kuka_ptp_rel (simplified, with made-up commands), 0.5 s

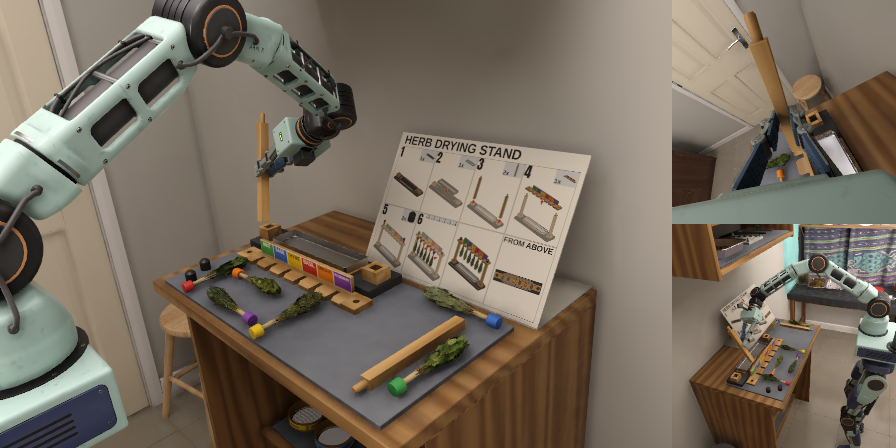R joints 0 54 16 71 53 62 -95, 622 343 219, -5 85 -52, 96 -11 -27, 19. Torso joints 447. Base. Camera -26 -653 529, 60 72 -36, 74 -67 -10

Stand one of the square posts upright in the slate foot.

PTP_REL {A1 0.81, A2 9.80, A3 7.43, A4 -4.55, A5 5.99, A6 -5.87, A7 -21.82}
GRIP(9.6)
SET_torso({t1 -1.0})
